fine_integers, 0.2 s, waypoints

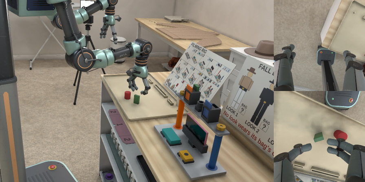R 463 -272 64, 0 0 -100, -12 99 0, 36, tips 0 -27 130, 12 26 131, -12 26 130. L 566 183 217, 0 0 -100, 0 -100 0, 126, tips 0 75 145, 12 -74 147, -12 -74 147. Base. Camera -344 -1259 643, 57 71 -41, 80 -60 8
46333,-27232,6387,1856,-31354,-51,3570,0,-2699,12965,1152,2554,13058,-1152,2607,13040,56599,18277,21720,31403,12,64,12610,0,7513,14545,1151,-7407,14654,-1152,-7407,14654,0,0,0

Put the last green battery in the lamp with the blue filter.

46493,-27353,6387,1782,-31327,16,3635,0,-2681,12962,1151,2599,13020,-1151,2627,13043,56613,18269,21727,31431,18,-38,12610,0,7516,14543,1152,-7410,14652,-1151,-7410,14652,38,19,-4
